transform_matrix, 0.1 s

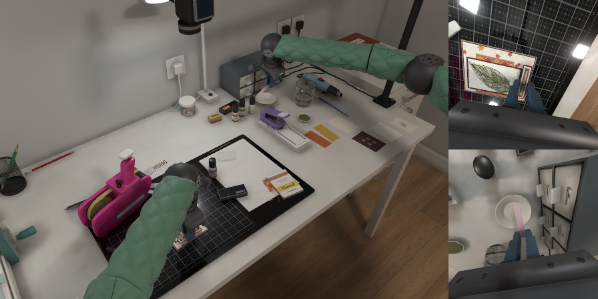R 1118 -303 90, 22 -26 -94, 97 0 23, 11. L 748 345 30, 0 -1 -100, -100 -4 0, 17. Camera 229 610 846, 60 -45 -66, -61 -79 -1
right matrix: 0.056 0.974 0.220 1.118 0.967 0.002 -0.255 -0.303 -0.249 0.227 -0.942 0.090; gripper: 0.011
left matrix: 0.039 -0.999 0.002 0.748 -0.999 -0.039 -0.006 0.345 0.006 -0.002 -1.000 0.030; gripper: 0.017

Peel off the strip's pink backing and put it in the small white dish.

right matrix: 0.057 0.974 0.220 1.117 0.967 0.001 -0.255 -0.303 -0.249 0.227 -0.942 0.091; gripper: 0.008
left matrix: 0.039 -0.999 0.002 0.749 -0.999 -0.039 -0.006 0.343 0.006 -0.002 -1.000 0.031; gripper: 0.009
